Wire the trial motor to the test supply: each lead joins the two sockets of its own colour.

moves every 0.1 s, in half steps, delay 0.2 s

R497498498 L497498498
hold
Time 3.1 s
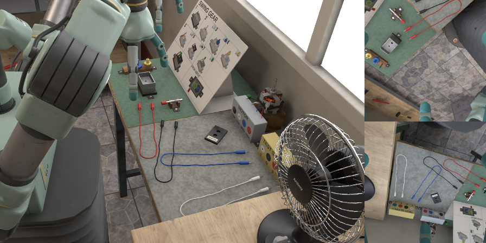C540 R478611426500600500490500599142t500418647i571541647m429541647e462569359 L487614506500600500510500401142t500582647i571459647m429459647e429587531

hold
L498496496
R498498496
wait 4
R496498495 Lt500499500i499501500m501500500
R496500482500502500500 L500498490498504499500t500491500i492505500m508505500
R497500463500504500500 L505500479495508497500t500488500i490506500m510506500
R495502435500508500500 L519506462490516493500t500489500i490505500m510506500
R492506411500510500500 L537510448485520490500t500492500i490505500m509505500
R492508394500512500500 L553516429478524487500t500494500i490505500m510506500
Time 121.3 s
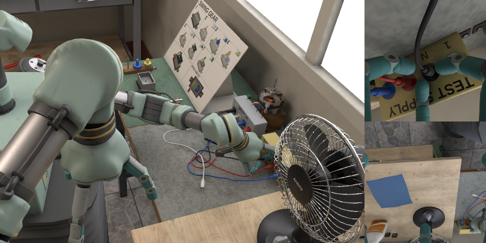C540 R472618344500600500524500597142t500418647i571541647m429541647e439591291 L573706458563572528459500591030t500524633i521488633m484487631e487685487

L445438481506512509500i497502500m505502500
L440442481513528519500i495503500m508502500
L442456481522542528500m507501500
L447472484526554536500m504501500
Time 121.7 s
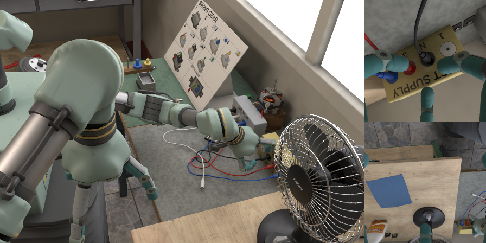C540 R473618344499600500524500597142t500418647i571541647m429541647e439592291 L568698456562573528461498592041t500524633i526485633m471486633e487684486

L453482484528560537500e511458523
L456486486526562536500e513436541
L456488486524564535500e511428547
L455488488522566535500e509430543
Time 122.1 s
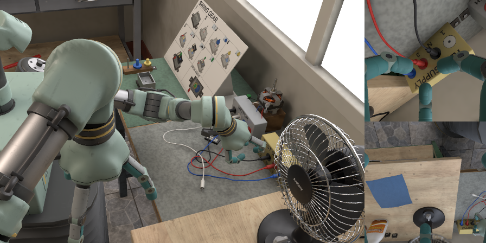C540 R472618344500600500524500597142t500418647i571541647m429541647e439592291 L559693453556580522488481597033t500524633i521487633m478488633e488681487

L453488486520566534500e506440533
L453488486517568532500
L454488485516568529500
L454488485514570529500e500468517
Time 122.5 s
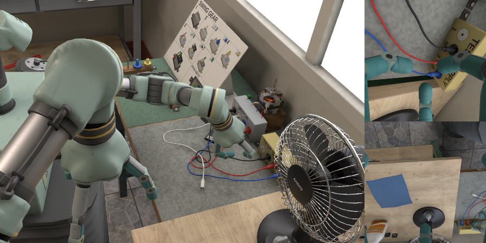C540 R472618344500600500524500597142t500418647i571541647m429541647e439592291 L553692450548586516523470593033t500524633i521487633m479488633e489670495

L456490486513570526500e501472513
L456494486510572527500e498482513
L456502486509572526500e498504503
L454516485506572526500e497508505
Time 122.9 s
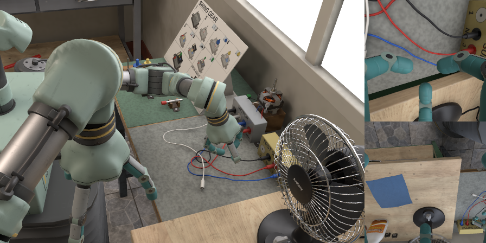C540 R472618344500600500524500597142t500418647i571541647m429541647e439592291 L545690447536593507565470570033t500524633i521487633m479488633e489664498

L454530485503572527500e497516500
L453548484500572527500
L453562484499570529500
L454566485497564528500
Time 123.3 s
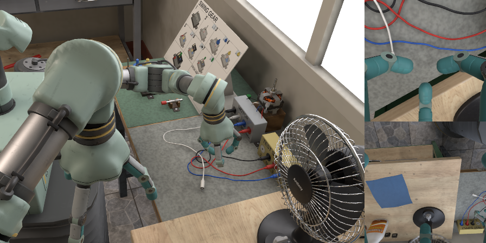C540 R472618344500600500524500597142t500418647i571541647m429541647e439592291 L537693444523597499591479536033t500524633i521487633m479488633e489663499

L459562485495558524500e493540493
L468548490494544518500
L476534493495532514500
L485518497497518508500
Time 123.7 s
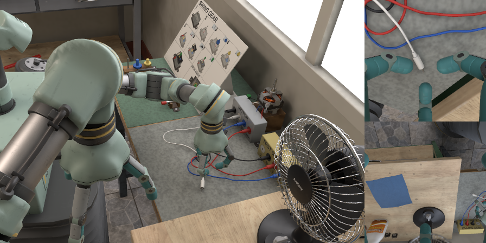C540 R472618344500600500524500597142t500418647i571541647m429541647e439592291 L530703441506600492600494500033t500524633i521487633m479488633e488671498

L491508499
hold
hold
hold
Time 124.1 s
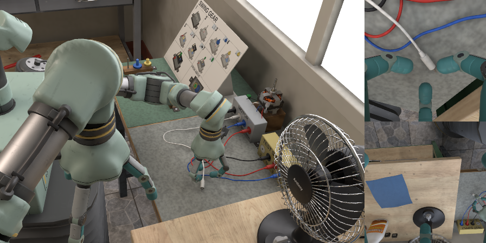C540 R472618344500600500524500597142t500418647i571541647m429541647e439592291 L527708440498599490599500486033t500524633i521487633m479488633e487673498

L494510501500496500500t500497500i496502500m504502500
L492524501500494500500t500496500i495503500m505502500
L490538500500494500500m505503500
L492542501t500496500i497502500
L494534501t500495497i493505495m508505495
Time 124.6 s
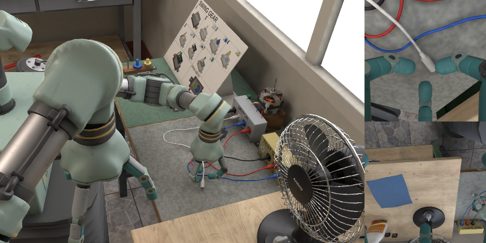C540 R472618344500600500524500597142t500418647i571541647m429541647e439592291 L526710440498599490599500488026t500521633i518489633m482490633e487675498

L496524502t500498500i499501500m501500500
L497512500t500496497i493504496m506503496
Lt500501501i502498502m497498502
hold
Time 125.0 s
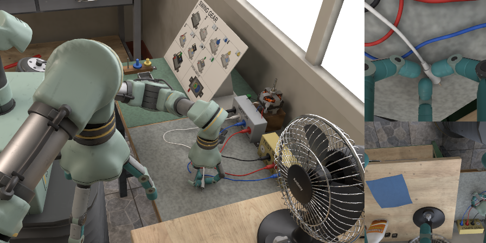C540 R472618344500600500524500597142t500418647i571541647m429541647e439592291 L526716440499599490599500489016t500517632i514492631m487492631e485680498

Li499501502m497499502
Lt500501501
hold
Li496502500
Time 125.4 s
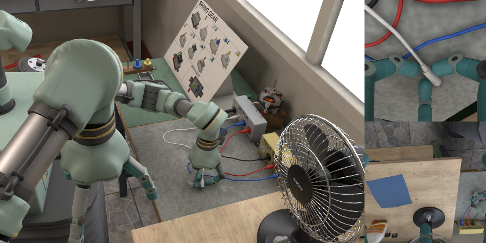C540 R472618344500600500524500597142t500418647i571541647m429541647e439592291 L526717440499599490599500489018t500518632i513492632m485491632e485680498

Li496502500
Li496502500
Lt500499500i499500500
Lt500490494i489506491m512507492
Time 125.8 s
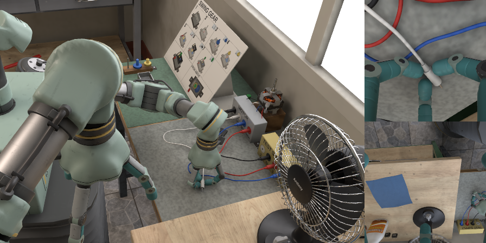C540 R472618344500600500524500597142t500418647i571541647m429541647e439592291 L525717440499599490599500489015t500518633i509495633m485491633e485680498

Lt500484490i482510483m519511485
Lt500488493i487509488m514508490
Lt500487492i487510487m512509489
L499490502t500485490i485512484m514511486
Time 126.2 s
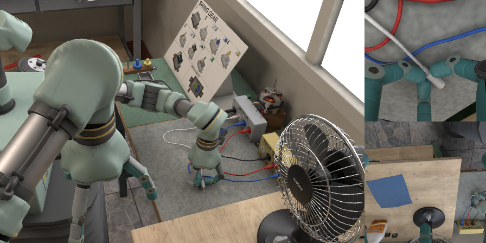C540 R472618344500600500524500597142t500418647i571541647m429541647e439592291 L526717440499599490599500489005t500515631i504495630m492493629e485680498

L499484502t500484489i484513482m516512485
L499472502t500483488i482514480m517513483
L496466502i481514480m518513483
L496462502t500482488i481514479m518513482
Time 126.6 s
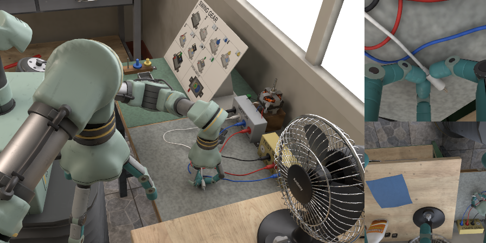C540 R472618344500600500524500597142t500418647i571541647m429541647e439592291 L526716440499599490599500489005t500514631i504495630m492493630e485680498

L498464503t500481487i480515477m519514480
L498474503t500480486i479515476m520514479
Li479516475m520515478
Lt500480485i478516474m521515477
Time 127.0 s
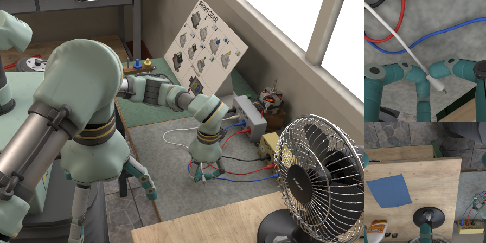C540 R472618344500600500524500597142t500418647i571541647m429541647e439592291 L526710440499599490599500489004t500514631i503495631m493493630e486675499

Li478517473m521516476
Lt500479484i477517472m522516475
hold
Lt500478483i477517471m523516474
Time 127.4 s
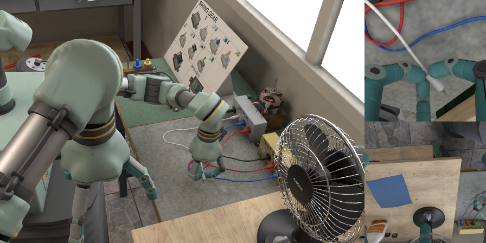C540 R472618344500600500524500597142t500418647i571541647m429541647e439592291 L525709440499599490599500489004t500513631i503494631m493492631e487674499

Li476517470m523517473
L499498502500498500500t500478482i476518469m523517472
L500492503500492500500i476518468m524517471
L504484505501486498500t500477481i475518467
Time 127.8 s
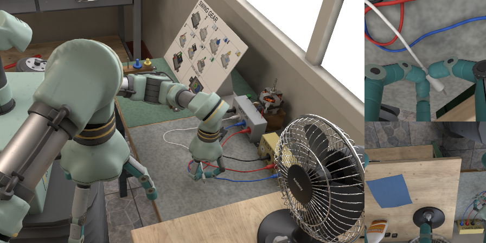C540 R472618344500600500524500597142t500418647i571541647m429541647e439592291 L526709440499599490599500489004t500513631i503494631m493492631e487674499

L510470510502472497500e504478505
L517458517502458494500e507470505
L527450524502442494500e507454510
L535444530502432494500e506444516
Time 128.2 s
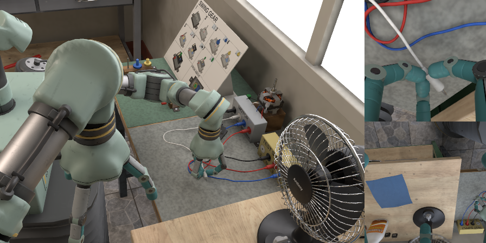C540 R472618344500600500524500597142t500418647i571541647m429541647e439592291 L527707441500600491600499498004t500513631i503494631m493492631e487672500

L542446535500424493500e506446512
L545450540499422492500
L550460543497422490500
L554468548497424490500
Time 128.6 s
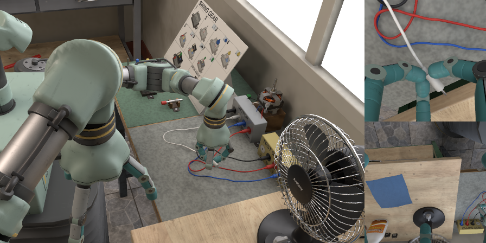C540 R472618344500600500524500597142t500418647i571541647m429541647e439592291 L533699445507599493593496535004t500513631i503494631m493492631e488663502

L557480551495424489500
L559488555494424488500
L561504556492422487500
L561516559490424486500
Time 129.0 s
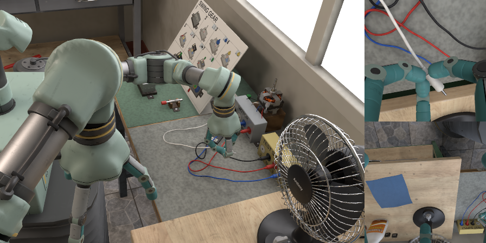C540 R472618344500600500524500597142t500418647i571541647m429541647e439592291 L542694453515599496569493572004t500513631i503494631m493492631e488657504

L560534557490428486500
L557548555489434487500
L550556548493448490500
L545556537493464493500
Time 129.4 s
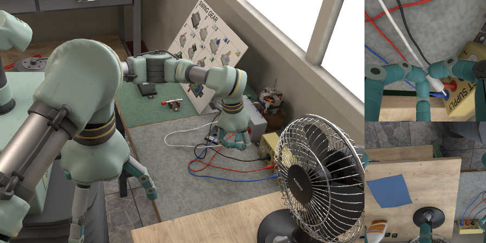C540 R472618344500600500524500597142t500418647i571541647m429541647e439592291 L553697462523597499533493594004t500513631i503494631m493492631e487658506

L537548527496480495500
L532538518498490496500
L521526512
hold
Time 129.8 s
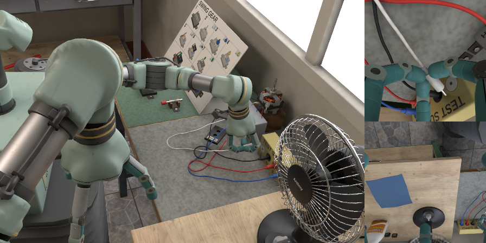C540 R472618344500600500524500597142t500418647i571541647m429541647e439592291 L561706468526596500513496599004t500513632i503494631m493492631e487664505

hold
hold
hold
hold
hold
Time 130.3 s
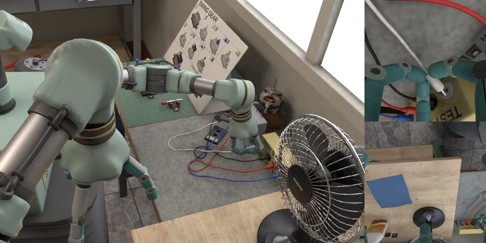C540 R472618344500600500524500597142t500418647i571541647m429541647e439592291 L563709469527596501512496599004t500513632i503494631m493492631e487666503

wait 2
L506502502499500504500
L512506504499500509500
L515508503497500510500
L510506503499500509500
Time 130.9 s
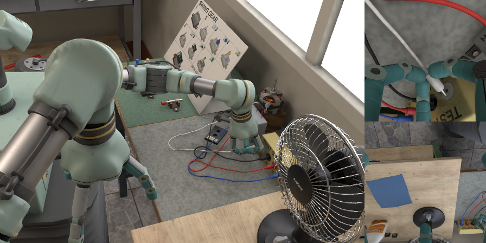C540 R472618344500600500524500597142t500418647i571541647m429541647e439592291 L564709469526596501512496599004t500513632i503494631m493492631e487666503

L507504500
L506502499
L504502498
L503500500
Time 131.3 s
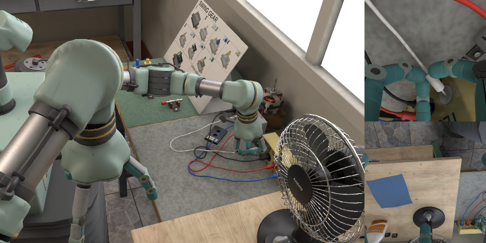C540 R473618344500600500524500597142t500418647i571541647m429541647e439592291 L566711469521598500512497599004t500513632i503494631m493492631e489665498

L504500501
L505498503
hold
hold
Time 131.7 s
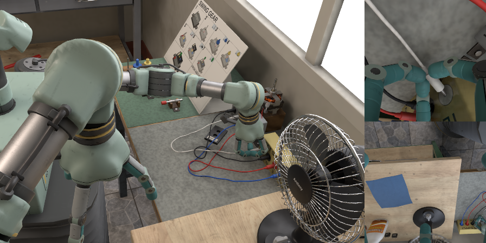C540 R472618344500600500524500597142t500418647i571541647m429541647e439592291 L567712469521598500512497599004t500513632i503494632m493492631e490665496

hold
L502496501
hold
hold
L503492500499488487500
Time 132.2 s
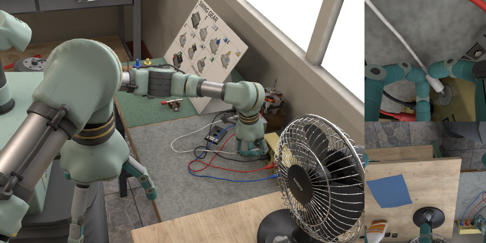C540 R472618344500600500524500597142t500418647i571541647m429541647e439592291 L567712469521598500512497599004t500513632i503494632m493492631e490665496

L504488498499476477500
L505484496502468467500
L503480495503468465500
L505478493505468462500
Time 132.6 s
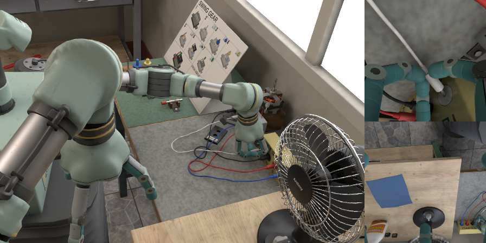C540 R472618344500600500524500597142t500418647i571541647m429541647e439592291 L567712469526597501507497600004t500513632i503494632m493492631e489666498

L505476493505468462500t500476480i473519465m524519469
L506474492508468461500e493520503
L507474493509470463500
L510476497508474469500t500474478m524519467
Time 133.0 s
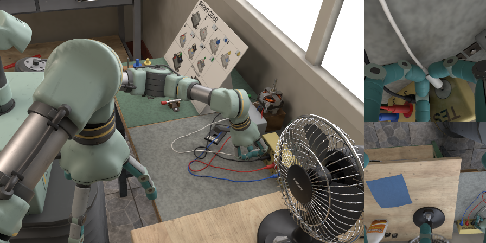C540 R472618344500600500524500597142t500418647i571541647m429541647e439592291 L568711467542590509489495599004t500513632i504494632m494492632e486669503

L512478501507480476500
L511484505504484483500
L513490506505488489500i472519464
L514492508504490491500
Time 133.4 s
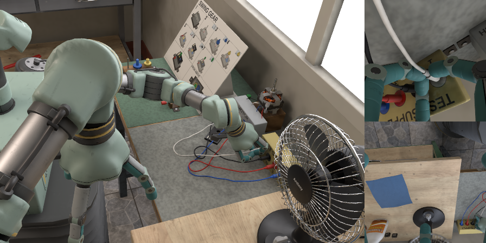C540 R472618344500600500524500597142t500418647i571541647m429541647e439591291 L569708467555581520473494596003t500513633i504495633m495492632e486672502

L516494509503492492500
L519494511
L521492512
L521492512m523519468
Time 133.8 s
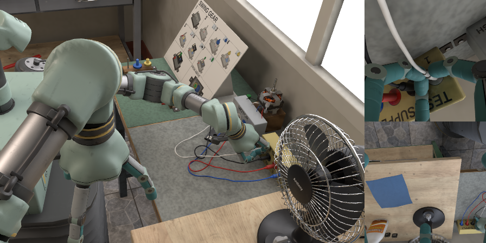C540 R472618344500600500524500597142t500418647i571541647m429541647e439592291 L571708467557578525467494594003t500513633i505495632m496492632e486673500

hold
hold
hold
L518492513502498497500
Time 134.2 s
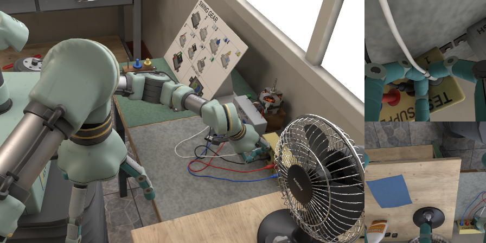C540 R472618344500600500524500597142t500418647i571541647m429541647e440591292 L571708467557578526466494594003t500513633i505495632m496492632e487673499

hold
hold
hold
L512492511t500476480i473517469m521516472
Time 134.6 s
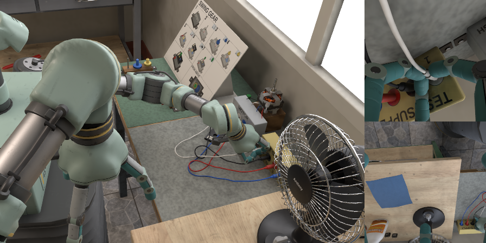C540 R472618344500600500524500597142t500418647i571541647m429541647e440591292 L571708467557578526466494594003t500513633i505495632m497492632e487673499

L506492509501500496500t500486490i485510485m511510486
L503492507502500494500t500498498i502500498m496501498
L499492504503500492500t500503500i509496501m490498501
L495492504505500493500t500503500i510496501m490498502
L492494501505500493500t500503500i509497501m491501502
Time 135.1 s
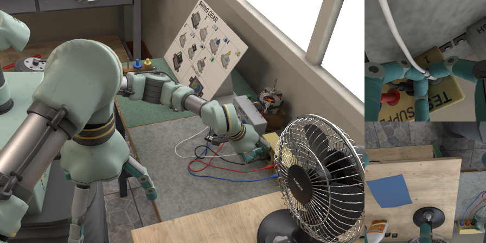C540 R473618344500600500524500597142t500418647i571541647m429541647e440591292 L571708467558577526466494594005t500514632i507495632m496491631e487673500

L484484498t500510500i513494500m485496502
L481472496501500496500t500508500i512494500m484496502
L476460495i510494500m485495501
L473452493t500501500i506496500m490497500
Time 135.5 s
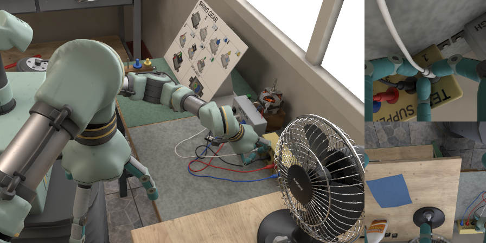C540 R473618344500600500524500597142t500418647i571541647m429541647e439592291 L571707467561574528465493594021t500519633i517490632m487491632e486674501

L464436492i498500500m499500500
L453418491i495502500m505501500
L437404495499500504500
L423396502497500508500m504501500
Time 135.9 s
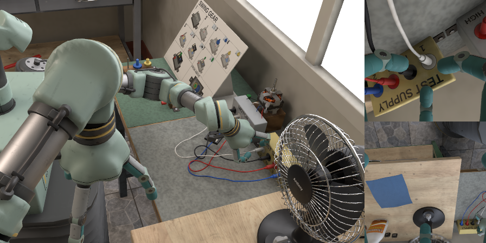C540 R472618344500600500524500597142t500418647i571541647m429541647e439592291 L567700466562573528465494594041t500525633i526485632m473486633e486671503

L407398513495500511500
L396398522495498514500
L390400527494498515500
L389400529493498517500
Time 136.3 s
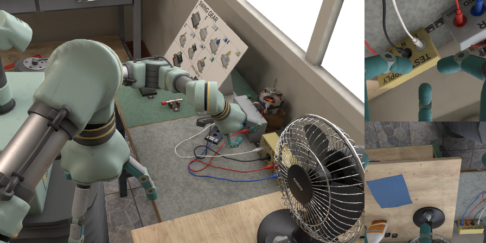C540 R472618344500600500524500597142t500418647i571541647m429541647e439592291 L556685466560575527466494594034t500524633i522487632m478488633e486662507

L391406528493500517500
L399412529493500517500
L418430522495500514500
L438448518
